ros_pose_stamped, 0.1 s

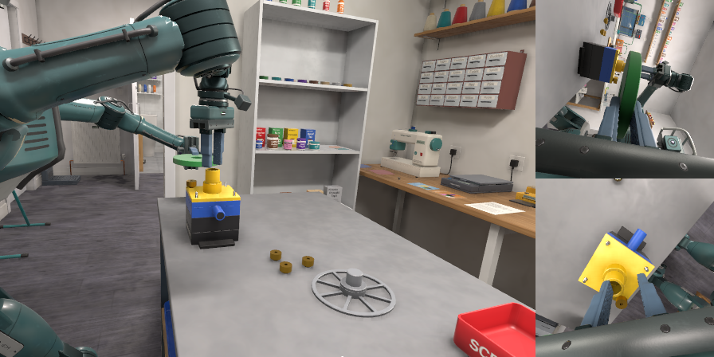R 451 -12 188, 0 -1 -100, -78 -63 1, 36. L 504 303 140, -15 -99 1, 1 1 100, 16. Base. Camera 203 -714 323, 48 85 -22, 88 -48 6
right_pose: {position: {x: 0.4514, y: -0.0124, z: 0.1882}, orientation: {x: 0.902, y: -0.431, z: 0.000, w: 0.004}}
right_gripper: {position: 0.0356}
left_pose: {position: {x: 0.5043, y: 0.3030, z: 0.1401}, orientation: {x: 0.703, y: -0.048, z: -0.057, w: 0.707}}
left_gripper: {position: 0.0158}
base: {forward: 0.0000, left: 0.0000, turn_left: 0.000}

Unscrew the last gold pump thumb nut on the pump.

right_pose: {position: {x: 0.4350, y: 0.0301, z: 0.1912}, orientation: {x: 0.829, y: -0.559, z: 0.000, w: 0.004}}
left_pose: {position: {x: 0.5044, y: 0.3031, z: 0.1401}, orientation: {x: 0.702, y: -0.047, z: -0.057, w: 0.708}}
left_gripper: {position: 0.0135}
base: {forward: -0.0001, left: -0.0001, turn_left: 0.000}
